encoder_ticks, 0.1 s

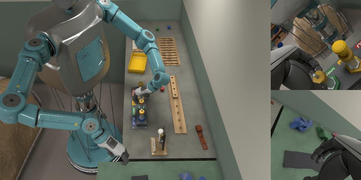R joints 87 67 -106 103 51 -43 55, 509 -360 202, 0 0 -100, 100 0 0, 42, tips 15 18 124, 24 75 126, 7 76 125. L joints 59 14 -76 63 -86 89 72, 392 67 93, 0 0 -100, 87 49 0, 24, tips 15 -26 125, 24 -66 126, 6 -64 125. Torso joints 420. Base. Camera 843 -773 1139, -36 61 -71, 87 50 -1
3042,2813,840,3215,2628,1555,2679,42,15,18,124,24,75,126,7,76,125,2716,2210,1182,2761,1072,3058,2872,24,15,-26,125,24,-66,126,6,-64,125,420,0,0,2048

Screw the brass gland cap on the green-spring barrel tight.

3042,2814,840,3215,2628,1555,2679,42,15,18,124,24,75,125,7,76,125,2754,2129,1125,2665,1052,3155,2667,6,18,-56,114,22,-52,121,6,-53,119,420,0,0,2048
